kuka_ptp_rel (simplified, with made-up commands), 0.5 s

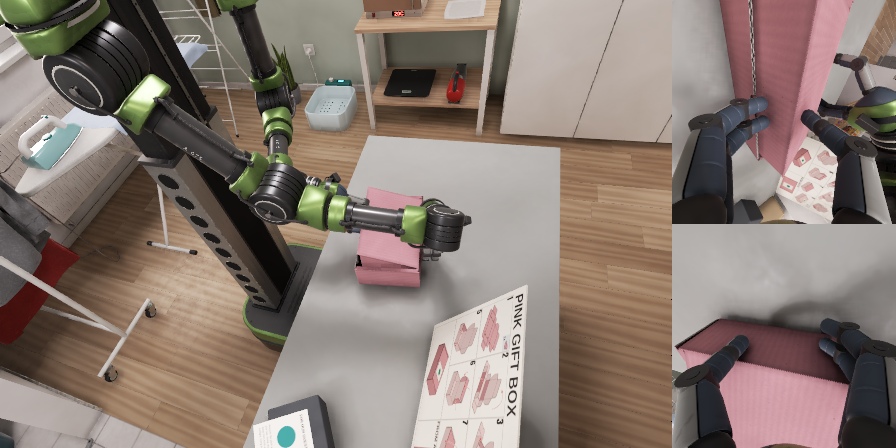R joints -4 32 53 51 -101 81, 595 -76 932, -16 19 -97, 27 -93 -23, 79, tips 0 -49 146, 12 47 146, -12 47 147. L joints -64 -3 98 -78 -70 -94, 439 -99 994, 66 0 -75, 75 12 65, 35, tips 0 27 145, 12 -26 146, -12 -23 145. Torso joints 759. Base. Camera 710 -647 1769, -34 53 -78, 93 31 -19

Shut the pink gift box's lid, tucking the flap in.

R: GRIP(79.8)
L: PTP_REL {A1 -0.54, A2 0.15, A3 -0.23, A4 1.26, A5 -0.78, A6 -0.66}
L: GRIP(52.5)
L: SET_thumb({thumb_x 0.0, thumb_y 9.9, thumb_z 0.4})
L: SET_index({index_x 0.0, index_y -7.6, index_z 0.1})
L: SET_middle({middle_x 0.0, middle_y -9.9, middle_z 0.7})
